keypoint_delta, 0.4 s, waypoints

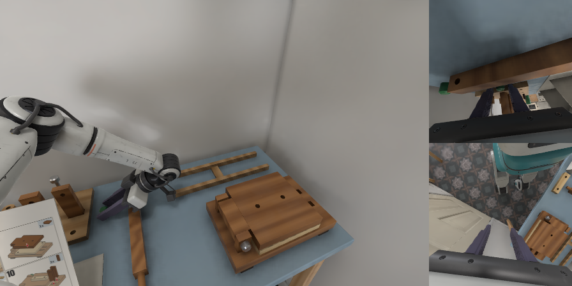R 295 203 51, 0 100 0, -69 0 72, 56. L -337 512 389, -81 57 -10, 13 0 -99, 41. Base. Camera 532, 0 56 83, 100 0 0

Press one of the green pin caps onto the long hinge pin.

R500500500 L498501500496500540506500461 B500500500
